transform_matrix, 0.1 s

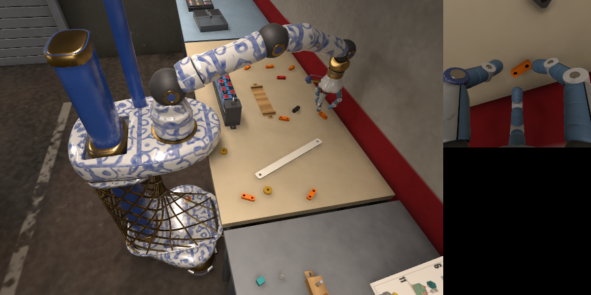R 694 100 918, 2 1 -100, 78 62 2, 46, tips 0 -31 147, 27 16 147, -27 16 147. Base. Camera 80 -659 1607, 15 64 -75, 98 -19 3
matrix: -0.619 0.785 0.024 0.694 0.785 0.619 0.010 0.100 -0.007 0.025 -1.000 0.918; gripper: 0.046; thumb: 0.000 -0.031 0.147; index: 0.027 0.016 0.147; middle: -0.027 0.016 0.147
base: 0.000 0.000 0.000

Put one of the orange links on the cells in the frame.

matrix: -0.403 0.914 0.052 0.708 0.915 0.403 0.012 0.102 -0.010 0.052 -0.999 0.917; gripper: 0.037; thumb: 0.000 -0.028 0.147; index: 0.024 0.014 0.147; middle: -0.025 0.014 0.147
